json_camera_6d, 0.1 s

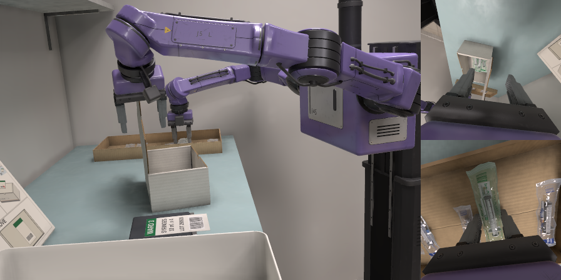R -109 6 1672, 7 95 32, 100 -6 -3, 44. L -141 -37 893, -2 74 67, -97 15 -19, 70. Base. Camera 391, -7 -97 -22
{"right": {"position": [-0.109, 0.006, 1.672], "rotation": [0.012, -0.319, 0.948, 0.997, -0.064, -0.034], "gripper": 0.044}, "left": {"position": [-0.141, -0.037, 0.893], "rotation": [0.237, 0.659, -0.714, -0.971, 0.146, -0.188], "gripper": 0.070}, "base": [0.000, 0.000, 0.000]}

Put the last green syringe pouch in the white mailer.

{"right": {"position": [-0.109, 0.014, 1.674], "rotation": [0.012, -0.318, 0.948, 0.998, -0.061, -0.033], "gripper": 0.044}, "left": {"position": [-0.141, -0.037, 0.893], "rotation": [0.237, 0.659, -0.713, -0.971, 0.146, -0.188], "gripper": 0.070}, "base": [0.000, 0.000, 0.000]}
